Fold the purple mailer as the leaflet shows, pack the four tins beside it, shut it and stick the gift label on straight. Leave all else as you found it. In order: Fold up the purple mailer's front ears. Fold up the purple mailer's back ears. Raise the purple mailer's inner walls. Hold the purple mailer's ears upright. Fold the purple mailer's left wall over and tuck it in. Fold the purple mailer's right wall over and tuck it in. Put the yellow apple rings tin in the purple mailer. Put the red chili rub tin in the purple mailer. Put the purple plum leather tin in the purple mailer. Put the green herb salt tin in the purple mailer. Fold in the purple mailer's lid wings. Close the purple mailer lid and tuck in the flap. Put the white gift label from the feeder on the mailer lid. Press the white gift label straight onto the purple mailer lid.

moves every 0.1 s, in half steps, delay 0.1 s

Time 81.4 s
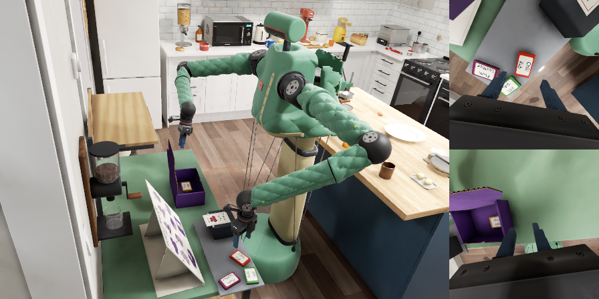C530 R457754686486595474469521593035e451687825 L538769521500600500569500573071e646646523

hold
hold
L502496505
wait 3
L503512504
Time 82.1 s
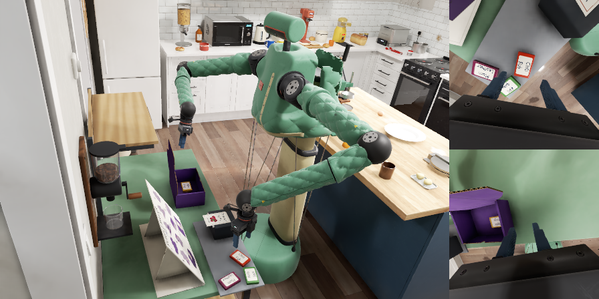C530 R457754686486595474469521593035e451687825 L538769521500600500569500573071e646646523

L503530504
L501558503
L502578501498500499500
L503584504
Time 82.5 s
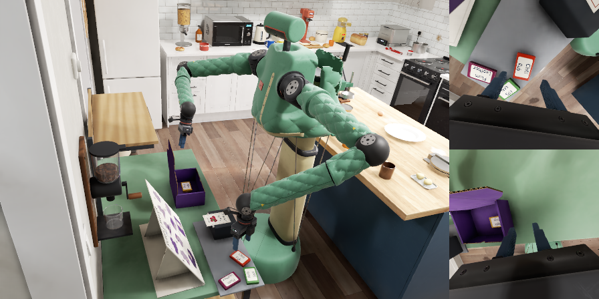C530 R457754686486595474469521593035e451687825 L538775521500600500569500573071e644650522

L501572503
L501556503
L504536502
L503518504
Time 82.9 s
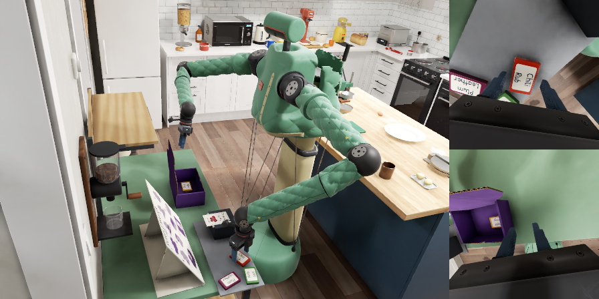C530 R457754686486596474469521593035e451687825 L538791521500600500569500573071e639659521

hold
hold
L502496501500500500469
hold
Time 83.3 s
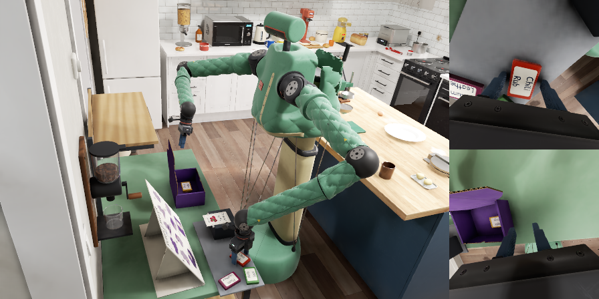C530 R457754686486595474469521593035e451687825 L538794521500600500569500573071e639661521

hold
L501496503
hold
hold
L501476503
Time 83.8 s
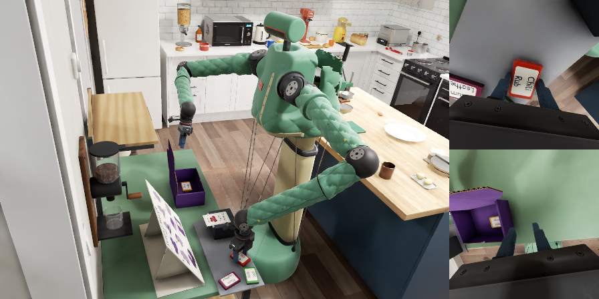C530 R457754686486595474469521593035e451687825 L538794521500600500569500573051e639661521

L501454503
L499420502
L495402509502502501500
L482406534506506501500
